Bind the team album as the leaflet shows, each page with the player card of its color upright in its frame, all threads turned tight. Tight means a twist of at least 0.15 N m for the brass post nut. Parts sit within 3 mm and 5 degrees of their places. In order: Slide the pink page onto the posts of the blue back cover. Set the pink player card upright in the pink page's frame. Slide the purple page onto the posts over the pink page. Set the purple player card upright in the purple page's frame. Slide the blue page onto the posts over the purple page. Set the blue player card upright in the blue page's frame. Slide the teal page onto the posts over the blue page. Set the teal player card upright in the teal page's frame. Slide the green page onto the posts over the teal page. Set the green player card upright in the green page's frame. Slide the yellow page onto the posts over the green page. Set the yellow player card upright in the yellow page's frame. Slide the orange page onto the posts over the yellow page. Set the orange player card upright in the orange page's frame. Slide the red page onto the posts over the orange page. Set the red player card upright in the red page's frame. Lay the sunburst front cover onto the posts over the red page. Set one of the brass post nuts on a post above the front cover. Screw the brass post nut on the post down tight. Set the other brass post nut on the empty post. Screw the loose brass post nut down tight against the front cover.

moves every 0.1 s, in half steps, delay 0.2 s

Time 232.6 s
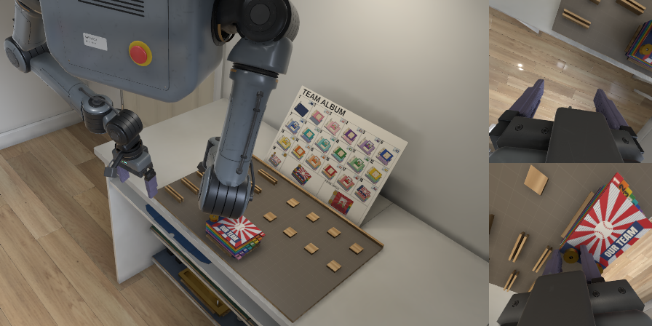C537 R515746524501600500519500402036e512659441 L451722516510598514583500444094e374647559

R500500500500390500500
R499500503498390501500
R500500500498390501500
R500500500501388502500
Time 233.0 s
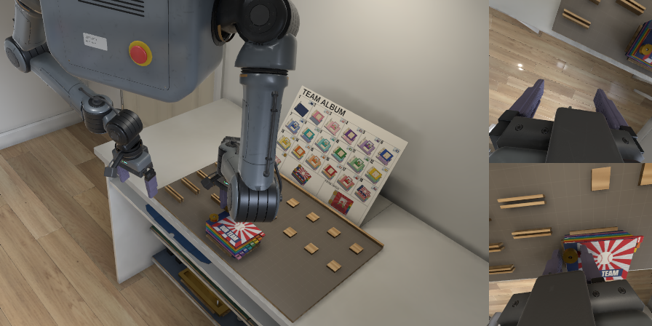C537 R515746524501600500587499451036e526659440 L451722516510598514583500444094e374647559

R500500500501388502500
R499500503500390500500e554500522
R499500503498390501500
R500500500498390501500
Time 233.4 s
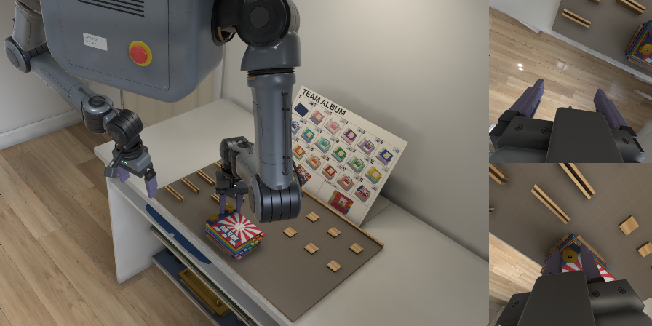C537 R514746524501600501594499534036e537659443 L451722516510598514583500444094e374647559

R499500498500388500500
R500500500500388500500
R500500500498390501500
R498500501498390501500
